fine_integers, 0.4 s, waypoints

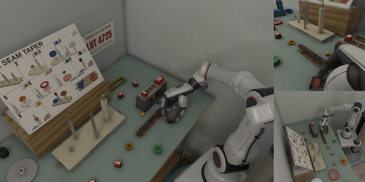R 383 21 22, -30 40 -87, 79 61 1, 7, tips 22 47 176, 22 87 177, 9 62 101, -14 57 90, -30 56 81. Camera -52 585 920, 55 -44 -71, -63 -78 -1
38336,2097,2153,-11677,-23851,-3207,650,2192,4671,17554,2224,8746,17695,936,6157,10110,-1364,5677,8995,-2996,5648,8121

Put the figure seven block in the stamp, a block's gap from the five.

38296,2083,3047,-11677,-23850,-3210,0,2265,5554,17329,2311,7909,17472,945,6167,9446,-1407,5775,8363,-2970,5805,7608
